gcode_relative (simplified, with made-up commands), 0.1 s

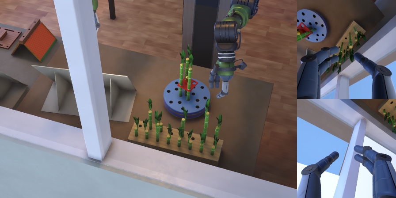R 694 -249 549, 64 11 -76, -53 79 -32, 34, tips 0 -26 146, 12 25 147, -12 25 147. L 600 246 361, 8 -13 -99, 81 59 -1, 34, tips 0 26 146, 12 -25 146, -12 -25 147. Base. Camera 1700 464 1602, -59 -27 -76, -39 92 -2

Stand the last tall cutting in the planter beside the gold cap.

T1 G91 G1 X0.0 Y0.0 Z0.0 A0.0 B0.0 C0.0 S34.1
T2 G91 G1 X2.0 Y1.4 Z0.6 A-0.1 B-0.1 C0.4 S33.1
